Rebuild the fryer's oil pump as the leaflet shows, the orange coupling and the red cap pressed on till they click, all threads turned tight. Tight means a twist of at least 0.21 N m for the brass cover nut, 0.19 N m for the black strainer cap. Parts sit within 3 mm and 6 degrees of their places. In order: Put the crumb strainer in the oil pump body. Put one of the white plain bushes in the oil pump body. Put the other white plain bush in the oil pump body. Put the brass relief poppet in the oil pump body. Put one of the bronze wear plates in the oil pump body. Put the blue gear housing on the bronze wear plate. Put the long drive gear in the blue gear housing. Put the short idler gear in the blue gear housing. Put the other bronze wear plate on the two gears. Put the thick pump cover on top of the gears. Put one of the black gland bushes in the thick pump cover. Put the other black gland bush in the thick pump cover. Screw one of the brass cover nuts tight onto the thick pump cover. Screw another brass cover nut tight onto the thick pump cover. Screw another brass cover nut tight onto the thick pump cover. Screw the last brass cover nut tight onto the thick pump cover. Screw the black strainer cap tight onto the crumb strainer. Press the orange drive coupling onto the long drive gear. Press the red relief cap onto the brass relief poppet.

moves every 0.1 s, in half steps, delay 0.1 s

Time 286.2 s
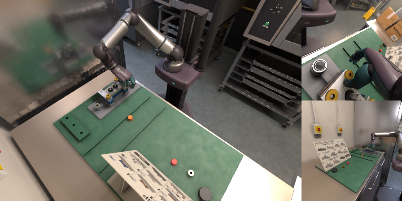C553 R470674413500600500593500464057t513507624i524579625m506579625r490540565l479539558e474619502

R536498502t502512500l500500502
R535498494t502516500
R523498480t499518499
R509500472t496517499
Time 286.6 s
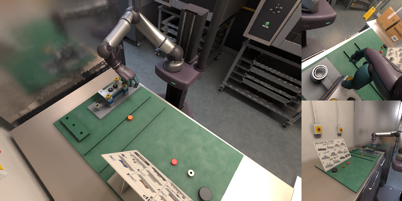C553 R474674414500600500593500464054t520510625i524579625m506579625r490541566l479539560e475617503

R493500472t493510499
R483500479t492503499
R477502485t492497500
R474502488t494492501
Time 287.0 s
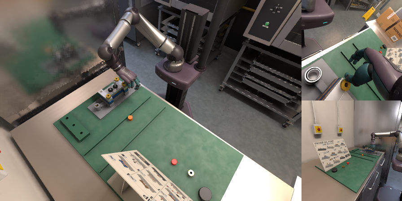C553 R474674410500600500593500464036t517529622i524579625m506579625r490541566l479539560e474618499

R471502498t495487502
R470502507t497483502
R480502520t500481502
R495502529t504482501
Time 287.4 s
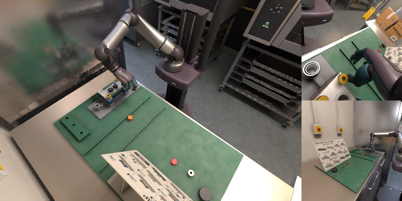C553 R470674409500600500593500465042t508522623i524579625m506579625r490541566l479539560e473619498

R511500529t507487501
R519498522t509494501
R524498518t510501501
R525498514t508506501
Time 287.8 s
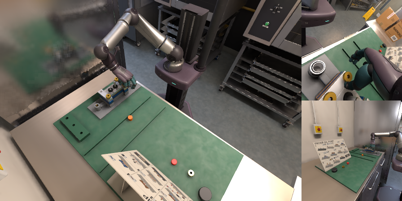C553 R471675413500600500593500464063t511502624i524579625m506579625r490541566l479539560e474618501

R531500506t507510500
R532500494t504513500
R521500483t500514500
R507498475t497514500
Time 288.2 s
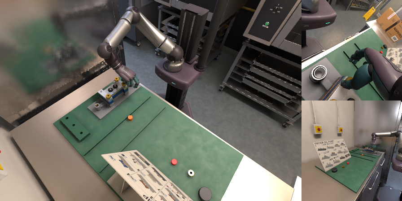C553 R475675414500600500593500464057t522507624i524579625m506579625r490541566l479539560e475617502

R492498474t494511500
R484500478499498502500t492507500
R479500481t490500500
R473502487t488495500
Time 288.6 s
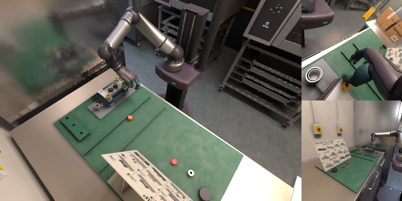C553 R475674410500600500593500464038t524526623i524579625m506579625r490541566l479539560e474617499

R469502494t487489501
R467504507t489484501
R477504520t494481501
R494504528t500481501
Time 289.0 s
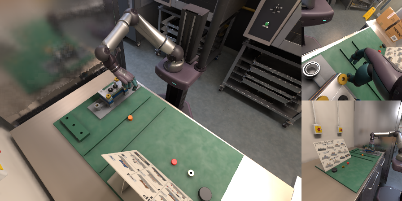C553 R470674409500600500594500465041t507524623i524579625m506579625r490541566l479539560e473618498

R509500527t505486501e507504523
R519498522t507492501
R523498515t509499501
R525500514t510504501
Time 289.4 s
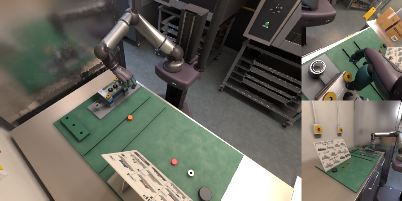C553 R471675413500600500594500465061t507503623i524579625m506579625r490541566l479539560e474618502

R531500506t510508501
R534500496t507512501
R522498481t503515501
R508498473t499517500
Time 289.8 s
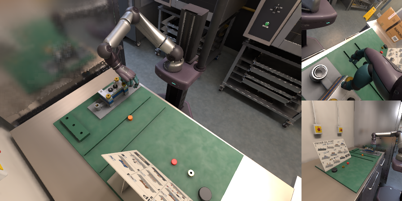C553 R474675414499600500594501465061t521503624i524579625m506579625r490541566l479539560e475617503

R493498472t495515500
R484500478t493510499
R479500481t491503500
R474502485t488497500
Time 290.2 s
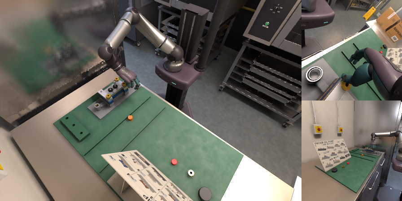C553 R474674410500600500593500464039t525525623i524579625m506579625r490541566l479539560e474618499

R470502492t486491501
R469502504t487485501
R478504519t491481501
R492504527t498479502
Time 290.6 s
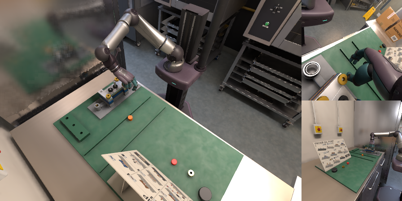C553 R471674409500600500594500465037t508527622i524579625m506579625r490541566l479539560e473619498

R507502528t503482501
R517500523t508488501
R524498518t510496501
R525498514t510503501
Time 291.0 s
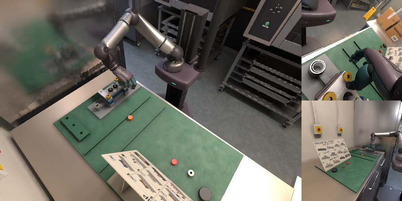C553 R471675413499600500594500465061t506503623i524579625m506579625r490541566l479539560e474618501

R531498506t510507501
R532500494t508511501
R522500481t504514500
R508500473t500516500
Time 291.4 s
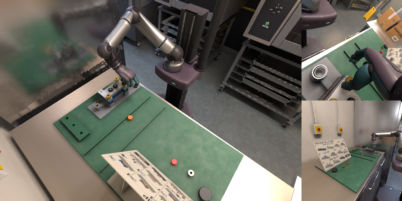C553 R474675414499600500594501465062t520502624i524579625m506579625r490541566l479539560e476617502

R495498474t496516500
R485498476t494511500
R480500480
R475500483t489500500
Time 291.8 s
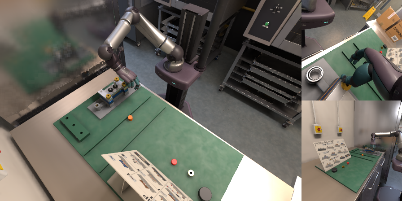C553 R474675410500600500593500464041t527523624i524579625m506579625r490541566l479539560e474617499

R470502492t487493501
R466502504t484487501
R470504520t486482502
R476504532t492478502
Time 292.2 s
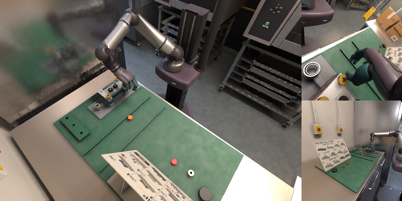C553 R471674409500600500594500465033t511531622i524579625m506579625r490541566l479539560e473618498

R484504531t500478502
Rt505485501
Rt507495500
Rt507504500
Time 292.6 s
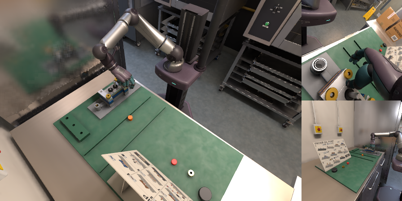C553 R468675413500600500594500465058t508507624i524579625m506579625r490541566l479539560e474619500

Rt506508500
hold
R510498503
R523498503
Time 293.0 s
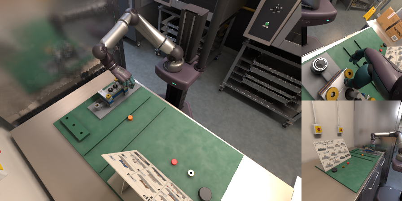C553 R468675413500600500594500465052t514512624i524579625m506579625r490541566l479539560e474619500

R534498506t501503500e506498512
R537498508
R538500506t502509500
R540500498t502513500
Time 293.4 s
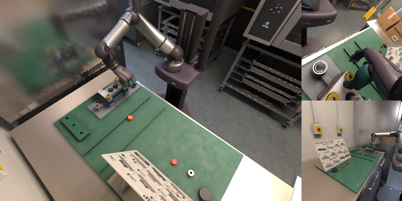C553 R471675414499600500594501465059t515505624i524579625m506579625r490541566l479539560e475618503

R532500484t499515500
R517498475t496515500
R500498470t494511499
R487500475t492505499
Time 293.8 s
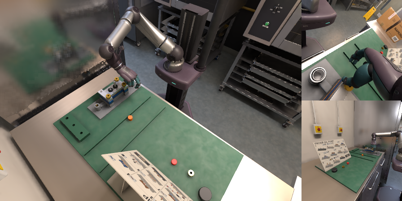C553 R476675412500600500594500465044t520520624i524579625m506579625r490541566l479539560e475617501

R479502481t493499500
R474502485t494494501
R472500491t496490501
R469502501t498486502
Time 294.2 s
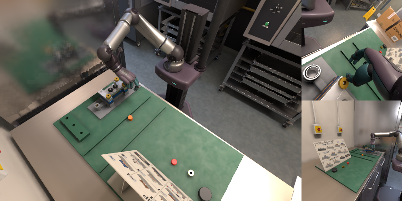C553 R473675409500600500594500465036t513528623i524579625m506579625r490541566l479539560e473618498

R473502515t500484502
R487502527t503483501
R504500531t506486501
R517500528t508492500
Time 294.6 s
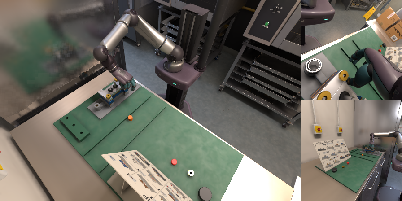C553 R469675410500600500594500465053t508511624i524579625m506579625r490541566l479539560e473619499

R524500521t508499500
R526500515t507504500
R530498507t505508500
R534498498t503511501
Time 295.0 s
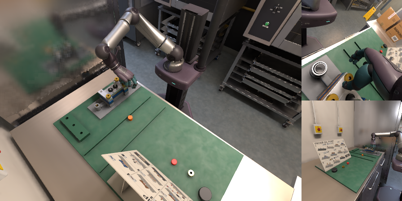C553 R472675414499600500594500465062t517503624i524579625m506579625r490541566l479539560e475617503

R530498487t500513500
R515498477t498514500
R499498472t495512500
R487500475t492509500
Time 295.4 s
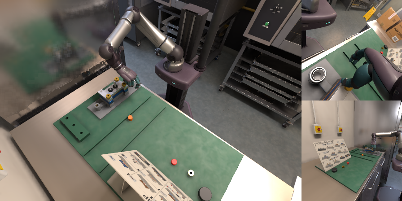C553 R476675412500600500594500465050t523515624i524579625m506579625r490541566l479539560e475617501

R479500479t490503500
R473502482t488497500
R470502490t489491500
R467504500t492486501
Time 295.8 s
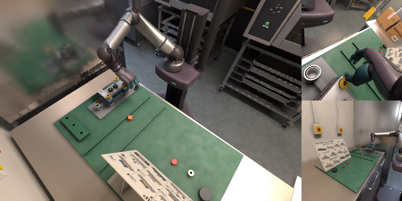C553 R473675409500600500594500465036t516529623i524579625m506579625r490541566l479539560e473618498

R473502515t496484501
R488502526t501484501
R502500530t504485501
R516500525t507491501
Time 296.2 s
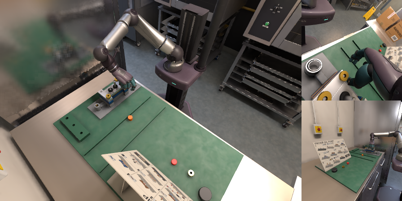C553 R469675410500600500594500465052t507512623i524579625m506579625r490541566l479539560e473618499

R523498520t508497501
R526500515t508503501
R530498510t508508501
R534498498t505511501
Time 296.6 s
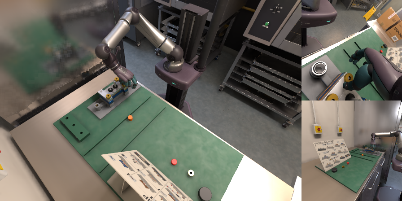C553 R472675414499600500594501465063t515501624i524579625m506579625r490541566l479539560e475617503

R528498486t501513500e498500496
R514498475t498514500
R499500472t495512499
R487500475t493508499
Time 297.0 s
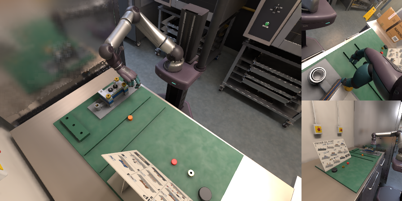C553 R476675412500600500594500465050t524514625i524579625m506579625r490541566l479539560e475617501

R480500477
R477500477t489502500
R469502484t486494501
R466504499t485488501
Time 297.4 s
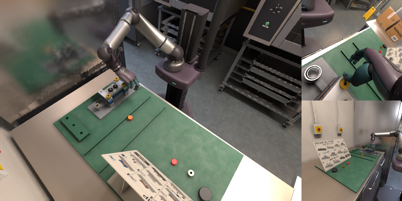C553 R473675409500600500593500464035t522529622i524579625m506579625r490541566l479539560e473618498

R469504514t487483501
R485504526t494481501
R502502530t500483501
R516498525t504490501
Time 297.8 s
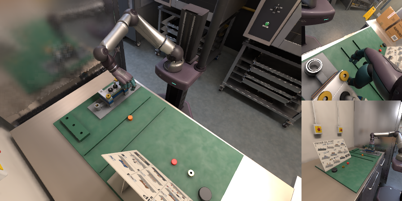C553 R469675410500600500594500465051t505513623i524579625m506579625r490541566l479539560e473619500

R524498518t506496501
R526498515t509501501
R528500509t509507501
R534498501t511511501
